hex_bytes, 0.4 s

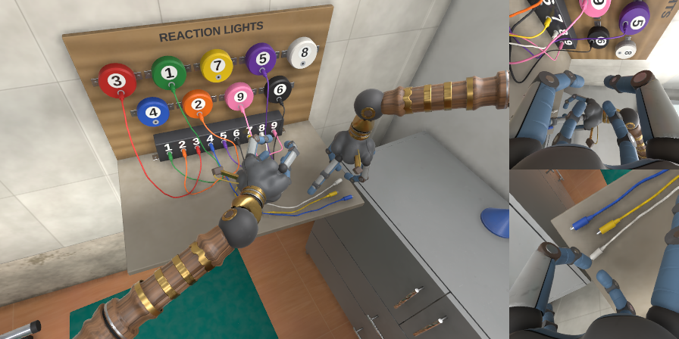R 320 777 645, 0 100 0, -60 0 80, 20, tips 0 -19 163, 146 0 157, 0 20 163, -146 0 158. L 82 607 577, 33 16 93, -61 -72 34, 55, tips 0 37 179, 37 0 179, 0 -37 179, -37 0 179. Base. Camera 821, 3 77 64, 100 -4 0

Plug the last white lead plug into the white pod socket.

800800800800800800E68800800800800800800800800800800800800698781699B3274C88EB87800800800800800800800800800800800800800800800
